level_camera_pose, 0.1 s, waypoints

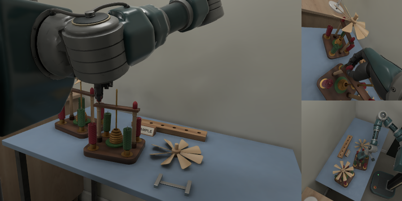R -187 233 817, -1 100 0, -19 0 98, 9, tips 15 34 124, 24 58 125, 6 59 125, -10 43 56, -22 42 51. Base. Camera 1248, 2 28 96, 100 -6 0
R453558454499600500481500598009t500500500i500500500m500500500r500500500l500500500 B500500500

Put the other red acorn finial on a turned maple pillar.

R453560455499600500480500598000t503521492i498489496m499490495l500499500
